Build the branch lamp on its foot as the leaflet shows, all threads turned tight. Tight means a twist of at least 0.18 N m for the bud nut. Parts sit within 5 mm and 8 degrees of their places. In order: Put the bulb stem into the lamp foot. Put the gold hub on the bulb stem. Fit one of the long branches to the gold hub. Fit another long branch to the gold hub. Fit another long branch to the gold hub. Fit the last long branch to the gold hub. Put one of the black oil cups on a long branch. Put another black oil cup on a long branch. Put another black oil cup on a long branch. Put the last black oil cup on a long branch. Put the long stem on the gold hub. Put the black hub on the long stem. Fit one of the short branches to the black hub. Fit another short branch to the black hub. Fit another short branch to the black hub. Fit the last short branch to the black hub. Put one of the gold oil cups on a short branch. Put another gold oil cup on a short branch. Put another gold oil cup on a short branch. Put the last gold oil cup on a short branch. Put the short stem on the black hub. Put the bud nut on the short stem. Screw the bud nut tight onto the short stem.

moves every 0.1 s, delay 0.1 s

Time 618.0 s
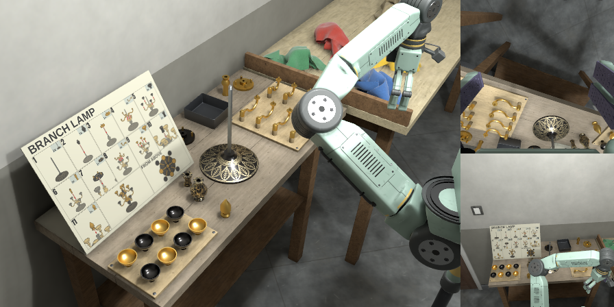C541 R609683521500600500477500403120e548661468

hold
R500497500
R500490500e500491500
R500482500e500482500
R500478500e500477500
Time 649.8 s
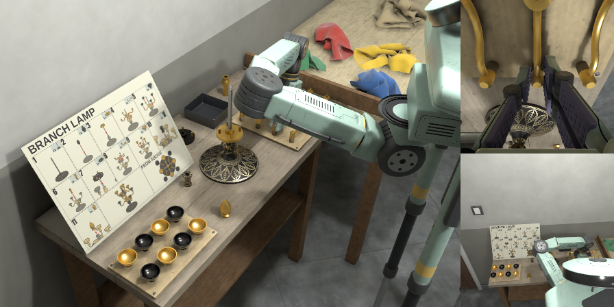C541 R539739564486597479582500443015e518665494

R500491500
R500481500
R498472499500497500500
R494468496500494500500
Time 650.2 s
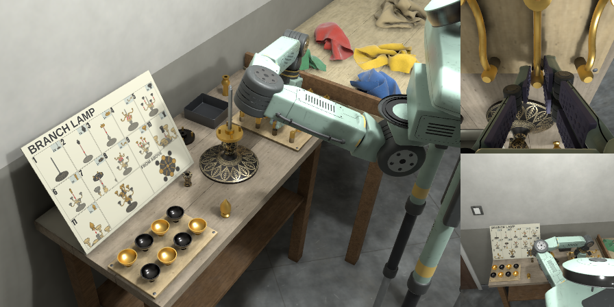C541 R539734564486597479582500443015e519662492

R483466488500487500500
R471467479500481500500
R459468471501476500500
R453470467501475500500
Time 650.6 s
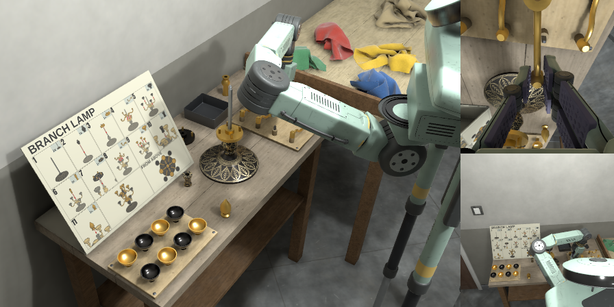C541 R532721560490597477591500458015e520657485

R452472466500475500500
R455477468500476500500
R461484473500478501500
R468491477500481501500
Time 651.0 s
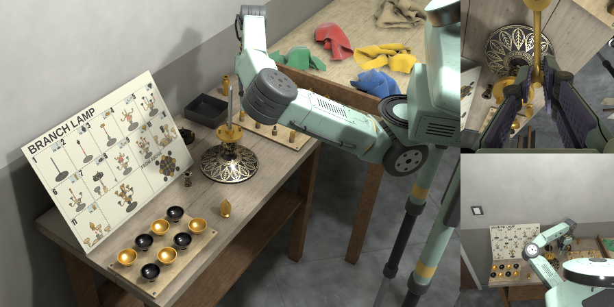C541 R513710546499597476600500493015e523653471

R479500485500486500500
R489506492500490500500
R495506497
hold
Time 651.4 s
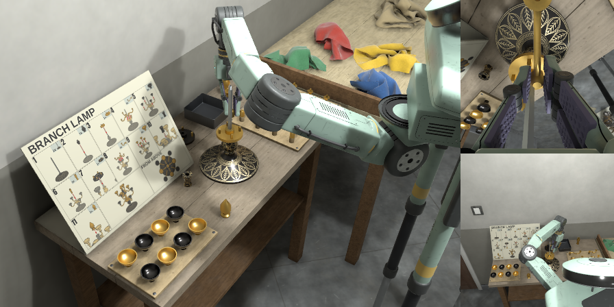C541 R503709539504597477599499516015e523654466

hold
hold
R500500500500499500500
R498502500500498500500
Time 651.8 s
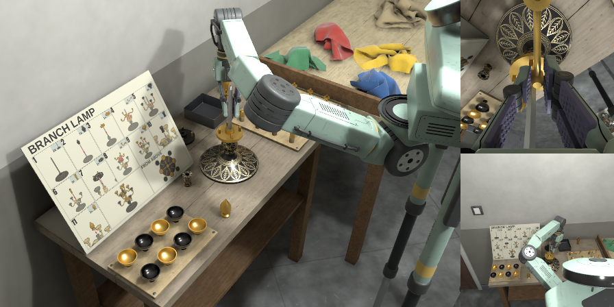C541 R502709539504597477599500517015e523654466

R497504500501498500500
R496505500501498500500
R496504499
R496504500501499501500
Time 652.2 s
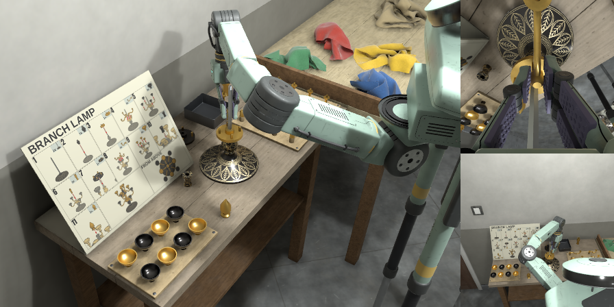C541 R501711539505597477598500520015e523655466

R498504500501499501500
R500505500
R500505500
R500505500
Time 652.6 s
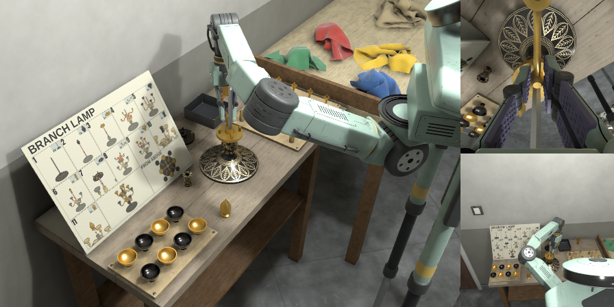C541 R500713539504598478598500521015e523655465

R500506500500501500500
R501506500
R501506500500502500500
R501505500
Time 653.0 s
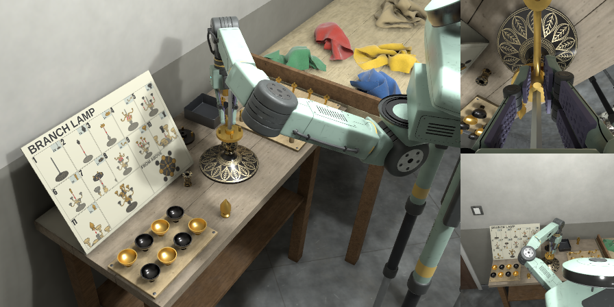C541 R500715539504597478598500520015e522656465

R500505500500501499500
hold
hold
R500500500
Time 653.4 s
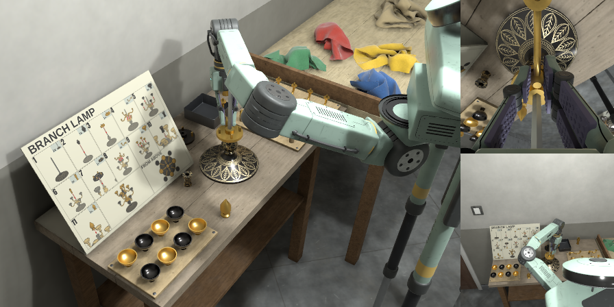C541 R500717539505597478598500519015e522657466

hold
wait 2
R500500500500500500511
hold
hold
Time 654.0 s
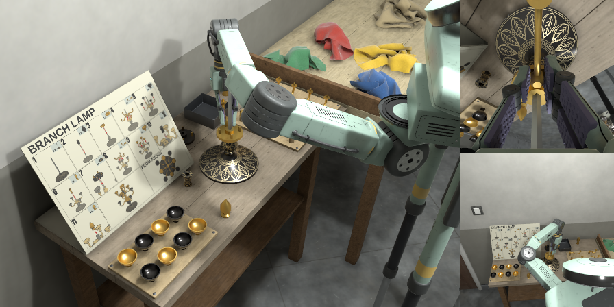C541 R500717539505597478598500518019e522657465

hold
R500498501
R500491502
R500483505500502500500
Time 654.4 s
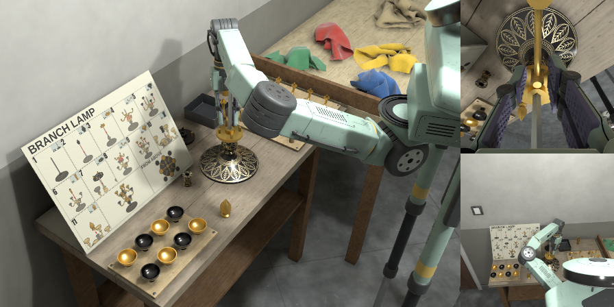C541 R500716539505597478598500519026e522657466

R503476512500506500500
R508474520500511500500
R520484532499518501500
R530497542499523501503
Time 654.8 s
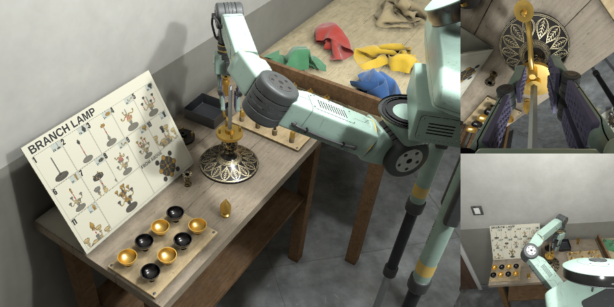C541 R503706545502597478600500507026e523654470

R538511549499526500500
R539520548499526500500
R538528545499526500500
R532531538499524500500
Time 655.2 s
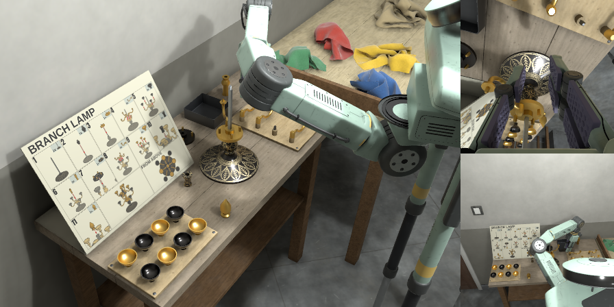C541 R521713567491597477594500465029e521656491

R524533528500520500500
R515531518500515500500
R507525508501510500500
R503518502501506500500
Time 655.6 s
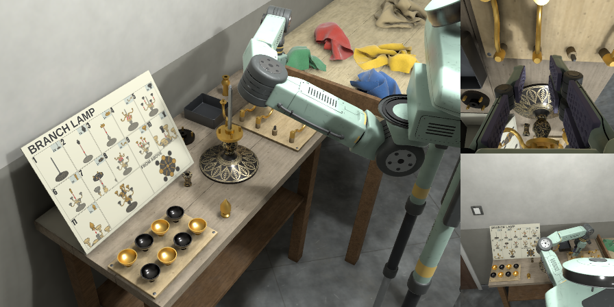C541 R528725576486597478584500445029e520661500

R500509500
hold
R499499500500500500500
hold
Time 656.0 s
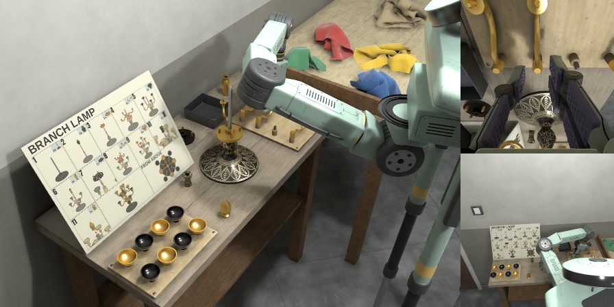C541 R528728576485597479582500442029e519663500

hold
R499506498
R498513496
R497519494500499500500
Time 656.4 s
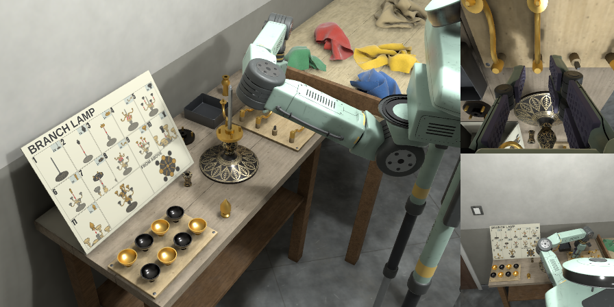C541 R528731575485597479582500442029e519664500

R497521495
R497518496
R498513497
R499506498
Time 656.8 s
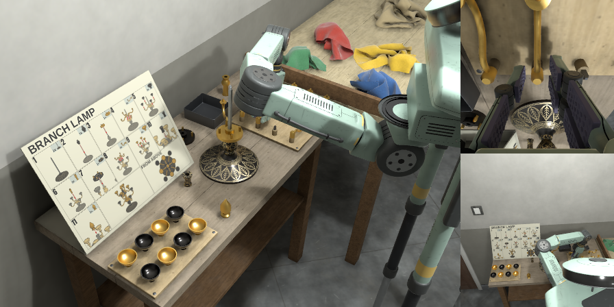C541 R526738574485597479582500443029e518667499

R500502499
hold
R500500500500500500477
hold
hold
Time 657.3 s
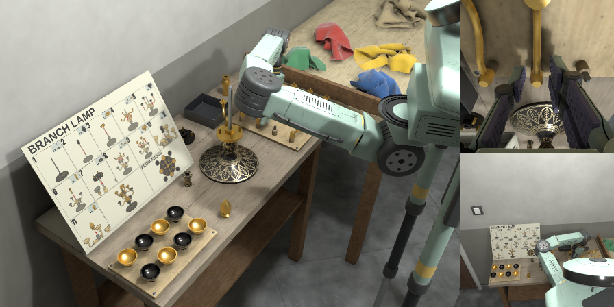C541 R526739573485597479582500443028e518668498

hold
hold
hold
hold
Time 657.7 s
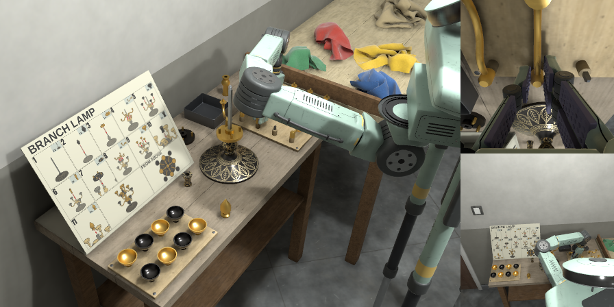C541 R526739573485597479582500443015e518668498

hold
hold
hold
R500491500
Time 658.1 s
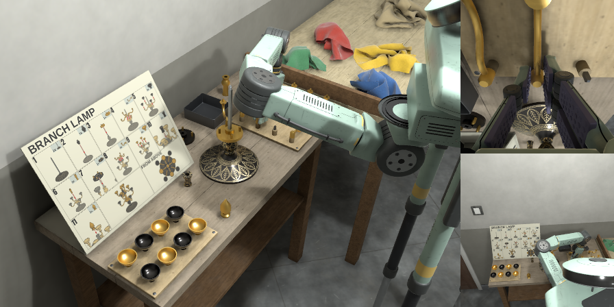C541 R526739573485597479582500443015e518668498

R500481499500501500500
R499472497500503500500
R498467492500506500500
R493466479500513500500
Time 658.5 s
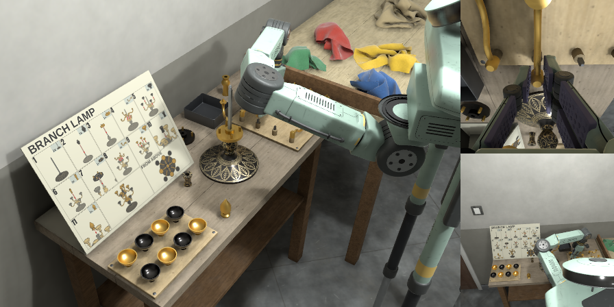C541 R526730572484597480580500441015e518665497

R488465464500520500500
R484467450500523499500
R482470444500524499500
R482474443500524499500
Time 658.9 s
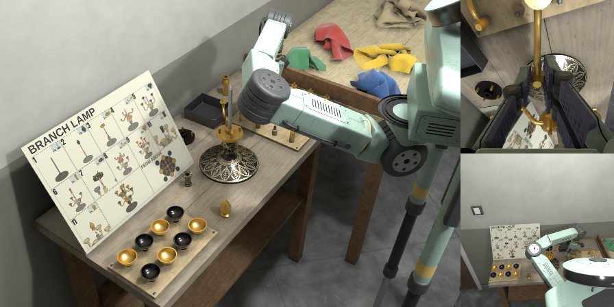C541 R521716556480597486560501420015e520658479

R483478445500524499500
R485485453499522499500
R487492460499519499500
R492500474499515500500
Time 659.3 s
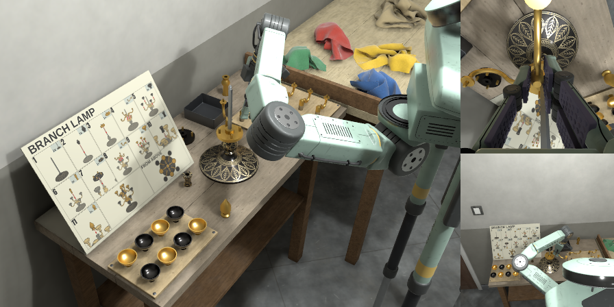C541 R514708534477597494530501405015e525661451

R496505486500511500500
R498505495
R499502498
hold
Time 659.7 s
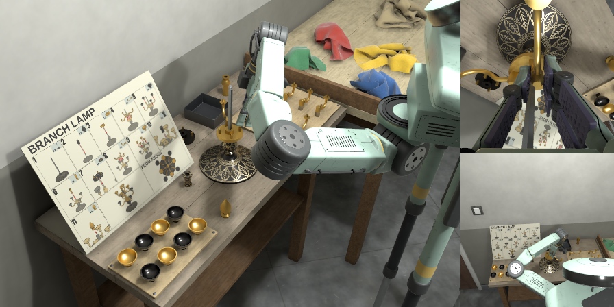C541 R512709529477597497517501402015e527665442

hold
R500500501
R500502502
R499504503
R499504504
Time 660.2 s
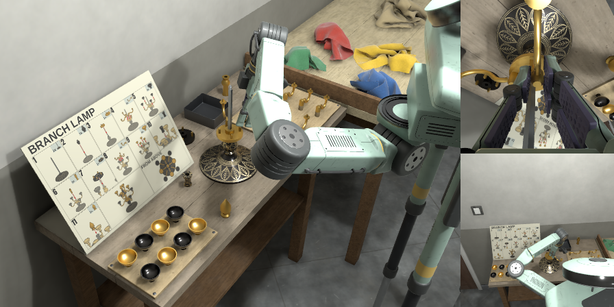C541 R512710529477597496518501402015e527665442

R499504504500500499500
R499504504
R499505503
R500505502
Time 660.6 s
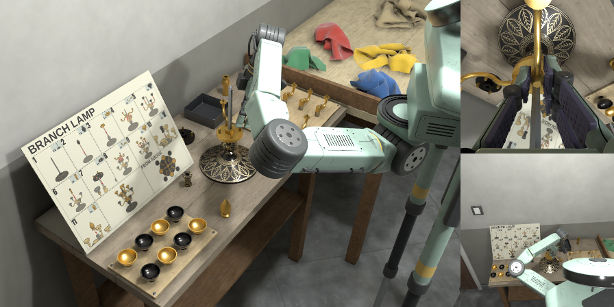C541 R511712531477597496518500402015e526666444

R501505501
R500505500
R500505500
R500505500
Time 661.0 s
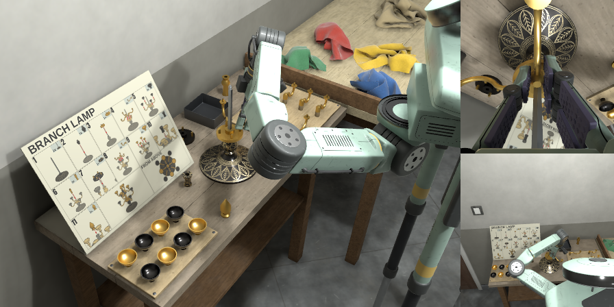C541 R511714531477597496518500402015e525667444

R500505500
R500505500
R500506500
R500505500
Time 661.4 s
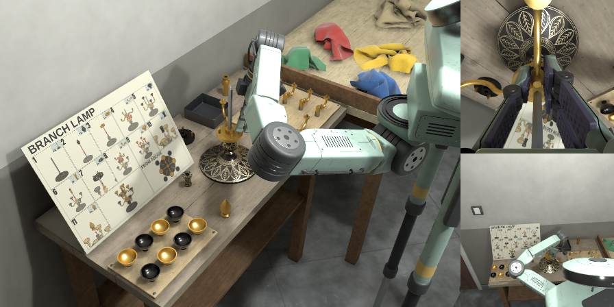C541 R511716531477597496518500402015e525668444

hold
R500500500
hold
hold
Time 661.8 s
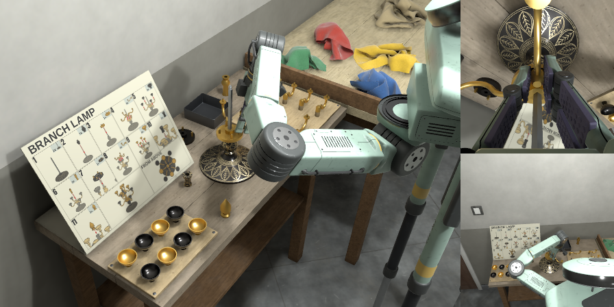C541 R511716531477597496518500402015e525668444

hold
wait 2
R500500500499500500511
hold
hold
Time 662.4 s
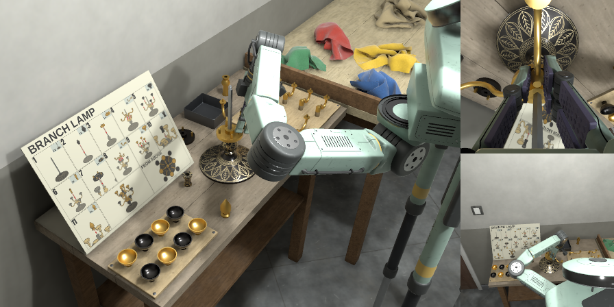C541 R511716531477597495518500402018e525668444

hold
hold
hold
R501496500
R503489501
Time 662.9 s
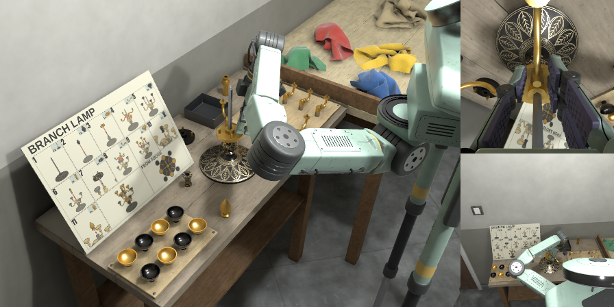C541 R511716531477597495518500402026e525668444

R506478502
R511468504
R520465510500496500500
R532470519500487500500
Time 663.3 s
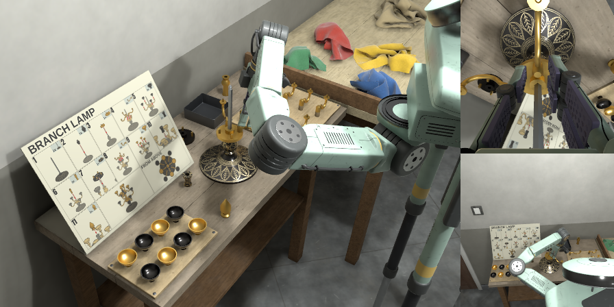C541 R514708532477597496518500402026e526663445

R541483528500479500500
R548498535499473501500e498471551
R551512537499470501503e490488561
R549524536499470501500e485506564
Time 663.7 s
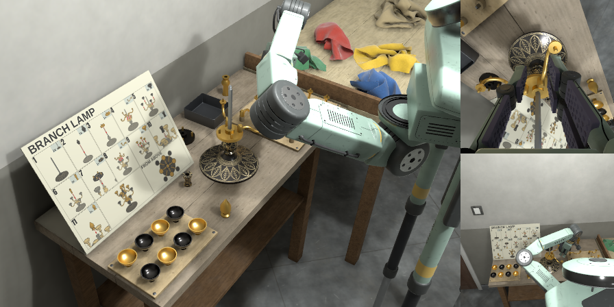C541 R530700542478597489544500410026e526651461

R544533533500472500500e489508559
R536538526500476500500e492513548
R528540519500481500500e490522538
R516539510500489499500e490524523
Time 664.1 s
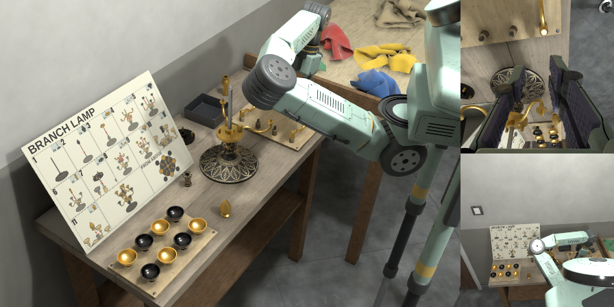C541 R549712556483596480575500434029e522653486

R507533504501495499500e493517510
R503524500e495511502
R500514499
R499507499
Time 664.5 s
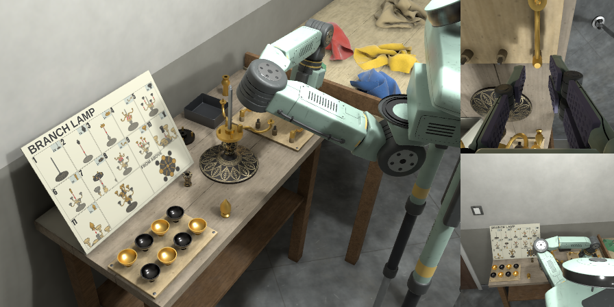C541 R554727558486597478582499443029e519661493

hold
hold
hold
R499506498
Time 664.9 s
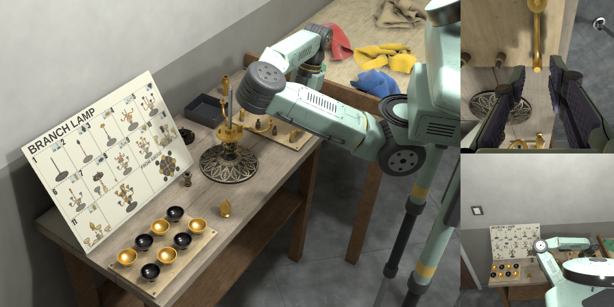C541 R554728558486597479582499442029e519661492

R498513496500499501500
R497519495
R497520496
R497518496
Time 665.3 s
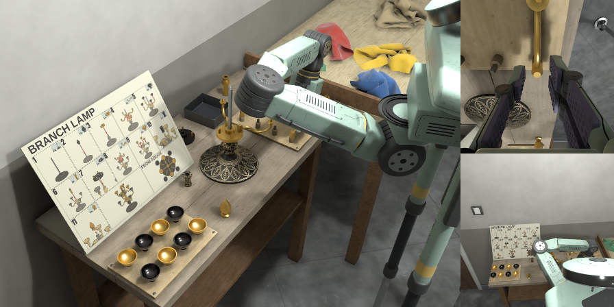C541 R553734557485596478582500443029e518663492

R498514497
R499507498
hold
hold
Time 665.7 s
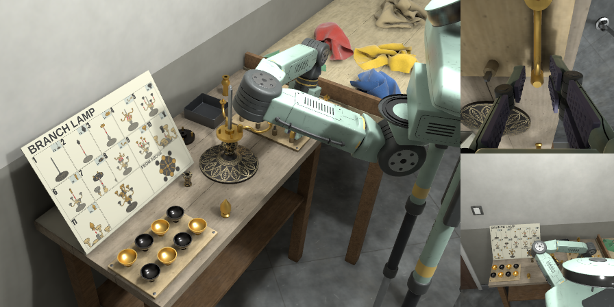C541 R552739556485596478582500443029e517666491

R500500500500500500477
hold
hold
hold
hold
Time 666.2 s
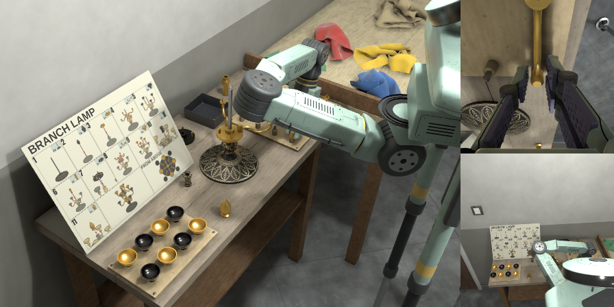C541 R552739556485596478582500443017e517666491

hold
hold
hold
hold
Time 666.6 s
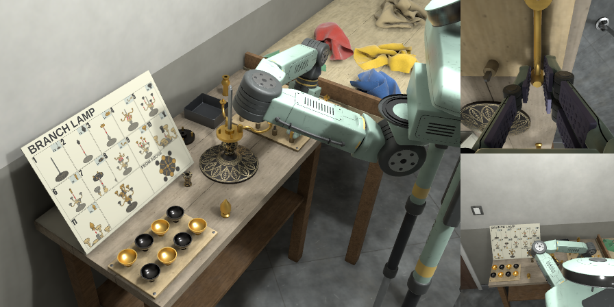C541 R552739556485596478582500443015e517666491

hold
R500491500
R500481500
R498470499501500500500
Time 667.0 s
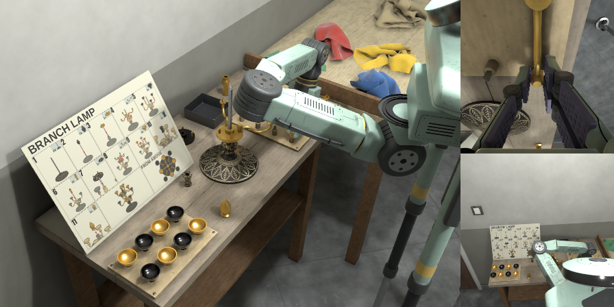C541 R552736556485596478582500443015e518664490

R494462498501497501500
R486453497503486502500
R479448496505473503500
R474451495506466503500e510480474
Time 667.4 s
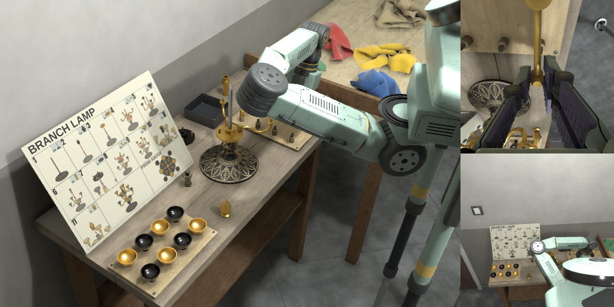C541 R548719555486597480589504455015e521655482

R472456495507465503500e504495478
R469459494508464503500e503498478
R469462493508464502500e508490478
R468465492507464502500
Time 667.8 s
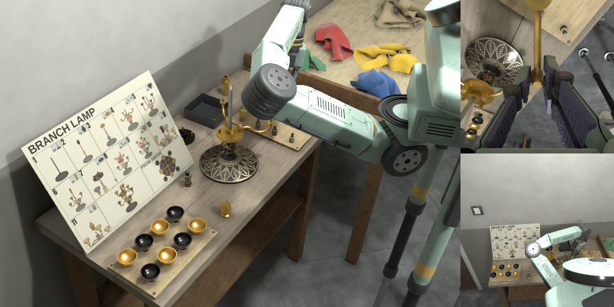C541 R536701552492599485599509505015e523652473

R467466492507464501500
R466469491507465500500e503500485
R466471490507465500500e500504487
R465474488506465499500
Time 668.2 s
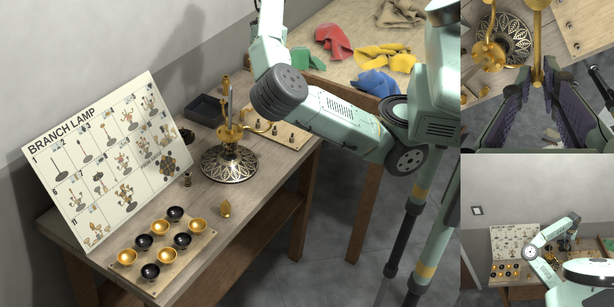C541 R524688549497600492586507550015e526649467

R465474487505464498500
R465478486505465497500
R464482484504465496500
R463487482503465494500
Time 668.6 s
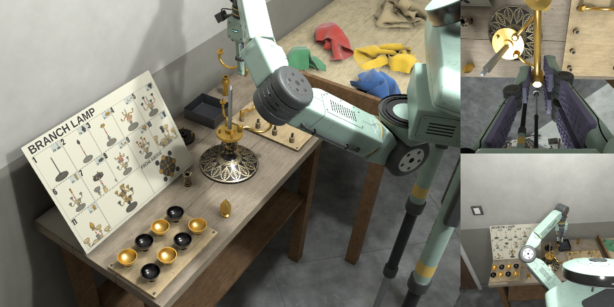C541 R507676543504600501544498590015e529646461

R464492481502465493500
R467502480500467492500
R471513480498471492500
R478530481497482492500
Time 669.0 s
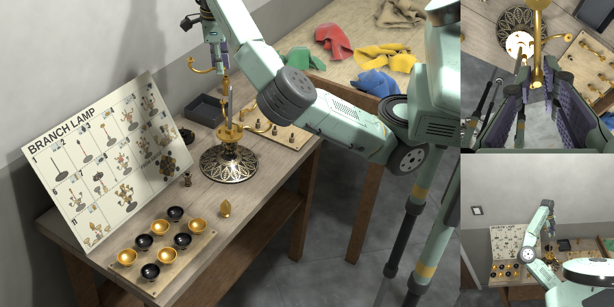C541 R494674536512599506500494600015e530646460

R486545484497491493500
R498553490498498495500
R506552495499500497500
R511546498499500498500
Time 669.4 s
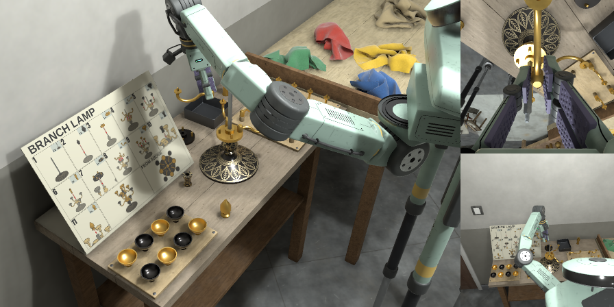C541 R487691530522597505482499598015e526653456

R510536500
R508524502
R506516502
R503508501
